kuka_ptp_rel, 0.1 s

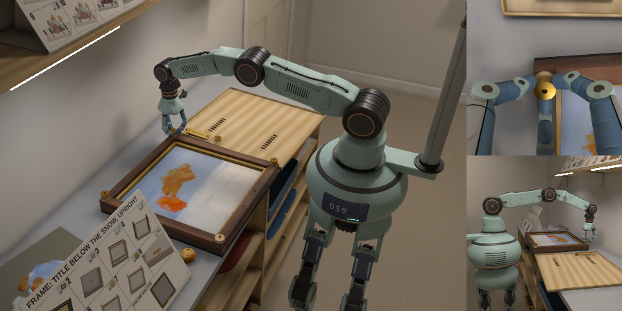R joints 93 73 39 6 69 -150, -52 -698 75, 0 2 -100, 58 81 1, 20, tips 0 -18 145, 17 8 145, -14 10 145. Torso joints 299. Base. Camera 1312 150 1110, -74 -32 -59, -41 91 1

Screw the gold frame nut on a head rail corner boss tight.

PTP_REL {A1 -0.01, A2 -0.02, A3 0.03, A4 0.01, A5 -0.03, A6 11.12}
GRIP(4.4)
SET_thumb({thumb_x 0.0, thumb_y 1.8, thumb_z 0.1})
SET_index({index_x -2.5, index_y -0.8, index_z -1.2})
SET_middle({middle_x 1.3, middle_y -1.6, middle_z -0.3})
